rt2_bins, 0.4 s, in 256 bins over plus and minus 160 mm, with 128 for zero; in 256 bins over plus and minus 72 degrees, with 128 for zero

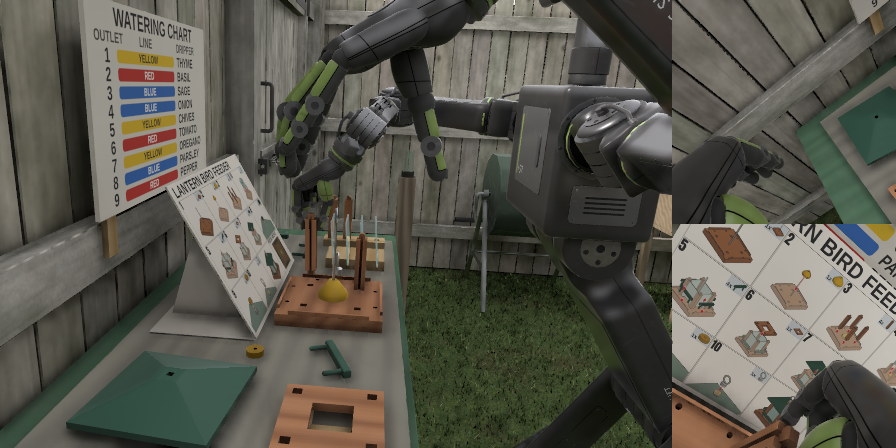R 504 -53 992, -1 0 -100, 100 -5 -1, 8, tips 16 30 124, 16 61 125, 7 45 62, -11 43 56, -22 42 51. L 389 544 1209, 0 0 -100, -100 0 0, 96, tips 15 12 123, 21 -106 124, 4 -106 125, -13 -107 122, -28 -104 102. Base. Camera 382 971 1271, 7 -96 -26, -100 -8 4

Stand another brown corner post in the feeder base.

0 128 128 117 128 128 128 255 128 128 128 128 128 128 128 128 128 128 128 128 128 128 128 128 128 128 128 128 128 0 128 128 128 128 128 128 128 128 128 128 128 128 128 128 128 128 128 128
